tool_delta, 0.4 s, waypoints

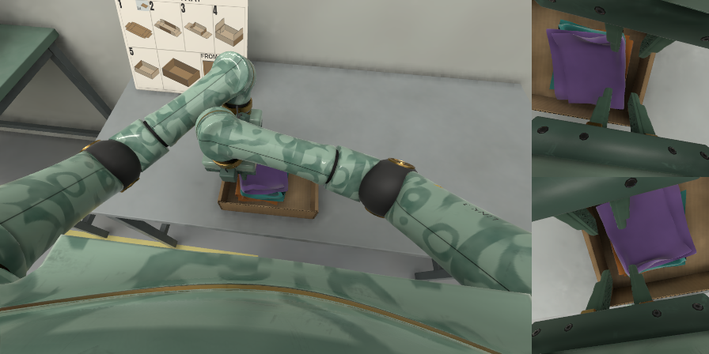R -74 522 273, 2 99 14, 100 -1 -10, 27. L -68 523 346, -2 97 -25, -99 1 11, 26. Base. Head 7 63. Camera 1399, 0 89 45, 100 0 0

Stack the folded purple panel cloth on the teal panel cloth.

R504506474500500500500 L506495475500500500500 B500501500 E498500
